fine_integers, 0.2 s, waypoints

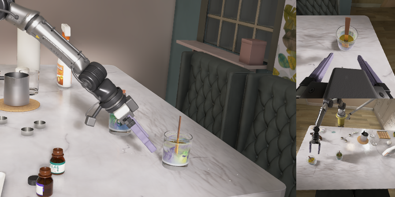R 729 -7 75, 66 14 -74, 21 -98 0, 80. Camera 665 -1114 514, 5 96 -28, 100 -2 9
72891,-671,7522,-28474,-2969,-10952,8000

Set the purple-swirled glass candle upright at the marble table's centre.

73511,-464,6873,-28396,-2976,-11178,8000
